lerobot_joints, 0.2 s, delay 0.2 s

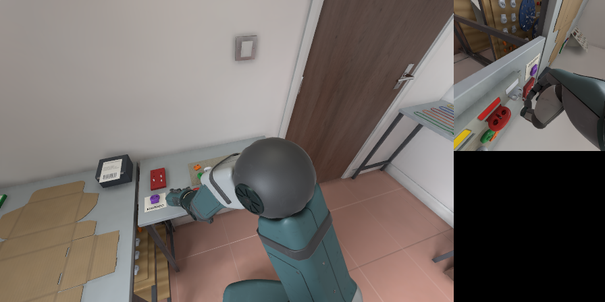R joints -52 26 129 -35 -81, 429 417 54, 87 13 -48, -26 94 -20, 0, tips 18 37 106, 19 52 108, 7 44 68. Torso joints 507. Base. Head 7 44. Camera 22 183 683, 71 9 -69, 12 -99 0
{"j1.pos": -51.6, "j2.pos": 26.3, "j3.pos": 129.3, "j4.pos": -35.2, "j5.pos": -81.4, "grip.pos": 0, "thumb_x.pos": 18.0, "thumb_y.pos": 36.6, "thumb_z.pos": 106.1, "index_x.pos": 19.0, "index_y.pos": 52.2, "index_z.pos": 107.9, "middle_x.pos": 6.5, "middle_y.pos": 44.0, "middle_z.pos": 68.0, "t1.pos": 507.2, "forward.pos": 0.0, "left.pos": 0.0, "turn_left.pos": 0.0, "pan.pos": 7.1, "tilt.pos": 43.9}

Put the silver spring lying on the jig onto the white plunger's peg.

{"j1.pos": -51.7, "j2.pos": 26.9, "j3.pos": 129.3, "j4.pos": -35.8, "j5.pos": -81.3, "grip.pos": 0, "thumb_x.pos": 17.8, "thumb_y.pos": 38.5, "thumb_z.pos": 105.0, "index_x.pos": 19.1, "index_y.pos": 50.2, "index_z.pos": 106.6, "middle_x.pos": 6.5, "middle_y.pos": 44.1, "middle_z.pos": 68.2, "t1.pos": 507.2, "forward.pos": 0.0, "left.pos": 0.0, "turn_left.pos": 0.0, "pan.pos": 7.2, "tilt.pos": 43.9}
